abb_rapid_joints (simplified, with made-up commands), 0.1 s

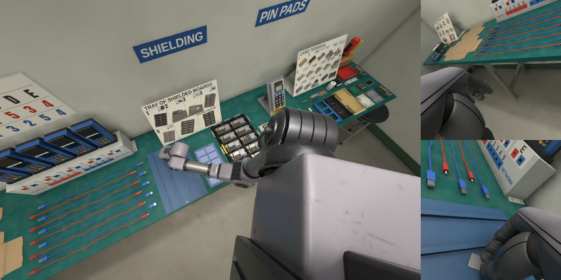R joints 1 -2 80 -3 -44 2, 482 -255 15, 0 0 -100, 100 -2 0, 0, tips 15 38 125, 21 53 126, 5 44 74, -11 40 66, -27 38 59. L joints -43 43 134 9 -52 37, 299 359 194, 0 0 -100, -100 0 0, 96, tips 15 12 123, 26 -105 124, 5 -106 125, -16 -106 122, -40 -102 103. Torso joints 614. Base. Head -76 66. Camera 175 -58 900, 10 -40 -91, -97 -24 0
T_ROB_R: MoveAbsJ [1.0,-2.2,79.7,-3.1,-43.8,1.8], v10, fine, tool0;
T_ROB_R: g_MoveTo 0.0;
T_ROB_R: Set_thumb [14.7,38.5,124.9];
T_ROB_R: Set_index [20.9,52.8,125.9];
T_ROB_R: Set_middle [5.0,44.0,73.8];
T_ROB_R: Set_ring [-11.3,40.1,65.5];
T_ROB_R: Set_little [-27.1,38.0,59.3];
T_ROB_L: MoveAbsJ [-42.8,42.6,134.4,8.8,-52.3,36.8], v10, fine, tool0;
T_ROB_L: g_MoveTo 96.0;
T_ROB_L: Set_thumb [15.0,12.0,123.1];
T_ROB_L: Set_index [25.9,-105.5,124.4];
T_ROB_L: Set_middle [5.0,-106.2,125.3];
T_ROB_L: Set_ring [-16.1,-106.3,121.7];
T_ROB_L: Set_little [-39.7,-102.0,103.2];
Set_torso [613.7];
Set_base [0.0,0.0,0.0];
Set_head [-76.0,65.8];

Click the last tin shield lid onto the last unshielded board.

T_ROB_R: MoveAbsJ [0.9,-2.1,79.7,-3.1,-43.7,1.7], v20, fine, tool0;
T_ROB_R: Set_thumb [15.7,49.4,122.2];
T_ROB_R: Set_index [19.9,45.0,123.2];
T_ROB_R: Set_middle [5.0,43.9,71.2];
T_ROB_R: Set_ring [-11.3,40.1,62.7];
T_ROB_R: Set_little [-27.1,38.0,56.3];
T_ROB_L: MoveAbsJ [-42.9,42.7,134.4,8.7,-52.2,37.0], v10, fine, tool0;
Set_base [-0.2,0.2,0.0];
Set_head [-75.9,65.8];
